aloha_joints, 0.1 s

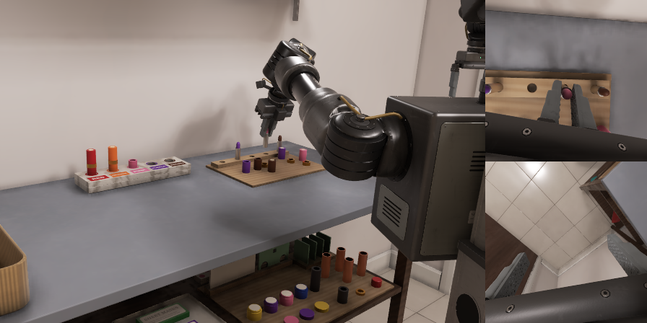R joints 141 16 -141 69 -84 55 122, 572 -312 263, 0 0 -100, 0 100 0, 110. L joints 108 9 -117 42 -72 10 -36, 768 258 92, 38 14 -91, 34 -94 0, 15. Torso joints 550. Base. Camera -761 623 460, 94 -18 -29, -17 -98 5
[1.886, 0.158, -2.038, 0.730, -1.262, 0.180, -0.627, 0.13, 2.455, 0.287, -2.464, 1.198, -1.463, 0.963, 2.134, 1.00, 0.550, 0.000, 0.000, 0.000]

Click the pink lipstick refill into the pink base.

[1.978, 0.221, -2.074, 0.799, -1.290, 0.236, -0.640, 0.00, 2.456, 0.281, -2.467, 1.193, -1.465, 0.968, 2.131, 1.00, 0.549, 0.000, 0.000, -0.001]
